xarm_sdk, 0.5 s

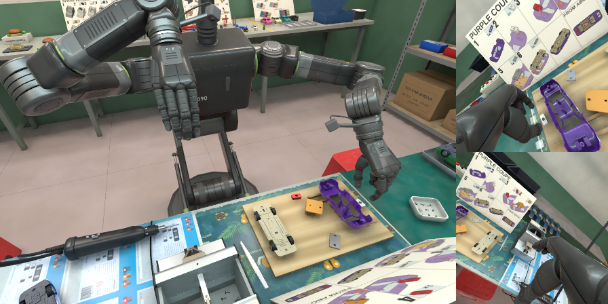R 449 -132 1052, 0 0 -100, 100 0 0, 96, tips 15 -12 123, 21 106 124, 4 106 125, -13 107 122, -28 104 102. L 568 287 819, 0 0 -100, -100 -7 0, 20, tips 15 -22 124, 15 -71 125, 6 -44 74, -10 -40 66, -21 -39 59. Base. Camera 907 -180 1312, -76 22 -61, 29 96 -2
right.set_servo_cartesian([448.7, -131.5, 1051.9, 179.9, 0.0, 90.1])
right.set_gripper_position(850)
right.move_thumb(14.9, -12.0, 123.1)
right.move_index(21.1, 105.6, 124.2)
right.move_middle(3.9, 106.3, 125.3)
right.move_ring(-12.6, 106.7, 121.6)
right.move_little(-28.2, 104.4, 102.2)
left.set_servo_cartesian([568.0, 287.5, 819.4, -179.8, -0.1, -86.0])
left.set_gripper_position(179)
left.move_thumb(15.3, -22.3, 124.4)
left.move_index(15.2, -71.4, 125.3)
left.move_middle(5.9, -43.7, 74.5)
left.move_ring(-10.1, -40.1, 65.9)
left.move_little(-21.1, -39.0, 59.4)
base.move(0.0, 0.0, 0.0)

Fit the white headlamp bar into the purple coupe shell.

right.set_servo_cartesian([448.9, -131.5, 1051.7, 179.9, 0.0, 90.1])
left.set_servo_cartesian([567.9, 287.8, 777.1, -179.9, -0.2, -82.5])
left.move_thumb(15.4, -22.1, 124.4)
left.move_index(15.1, -70.8, 125.3)
left.move_middle(5.8, -43.6, 74.5)
left.move_ring(-10.2, -40.6, 66.3)
left.move_little(-21.5, -39.0, 59.5)
base.move(-0.1, 0.1, 0.0)
